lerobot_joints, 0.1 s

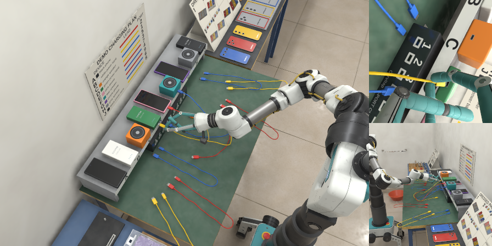R joints 32 49 -69 107 -17 -38 87, 666 -130 103, 86 28 -43, 46 -2 89, 33, tips 0 53 154, 7 3 198, -7 3 198. Torso joints 433. Base. Camera 223 572 1385, 25 -49 -83, -90 -44 -1
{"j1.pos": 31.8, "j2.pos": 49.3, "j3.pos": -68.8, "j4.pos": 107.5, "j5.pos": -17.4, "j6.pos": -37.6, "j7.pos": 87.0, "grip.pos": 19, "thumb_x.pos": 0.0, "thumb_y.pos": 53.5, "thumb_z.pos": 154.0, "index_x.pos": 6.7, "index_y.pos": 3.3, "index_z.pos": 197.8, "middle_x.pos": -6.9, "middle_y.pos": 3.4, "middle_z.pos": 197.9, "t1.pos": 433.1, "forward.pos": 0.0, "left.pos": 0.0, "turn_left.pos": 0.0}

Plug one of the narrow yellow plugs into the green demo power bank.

{"j1.pos": 36.3, "j2.pos": 50.0, "j3.pos": -72.0, "j4.pos": 110.6, "j5.pos": -7.7, "j6.pos": -42.5, "j7.pos": 84.6, "grip.pos": 10, "thumb_x.pos": 0.0, "thumb_y.pos": 53.5, "thumb_z.pos": 154.0, "index_x.pos": -2.7, "index_y.pos": 2.8, "index_z.pos": 194.9, "middle_x.pos": 2.9, "middle_y.pos": 2.9, "middle_z.pos": 194.7, "t1.pos": 433.3, "forward.pos": 0.1, "left.pos": -0.1, "turn_left.pos": 0.0}
